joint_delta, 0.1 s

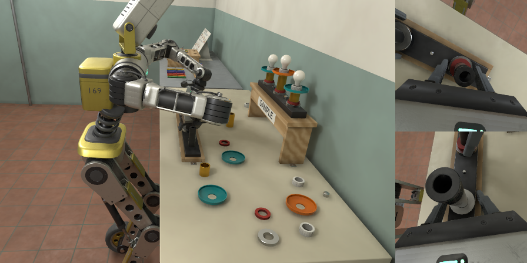R joints 86 23 -108 115 -90 35 -19, 296 83 43, -17 62 -77, 97 26 0, 71. L joints 92 63 -107 119 -75 84 -111, 296 232 53, -37 -10 -93, -26 97 0, 61. Torso joints 380. Base. Camera 153 -1155 618, 13 89 -43, 99 -12 7

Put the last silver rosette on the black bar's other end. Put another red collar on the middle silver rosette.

R524507521517523519508500 L521507517509523526508500 B500500500
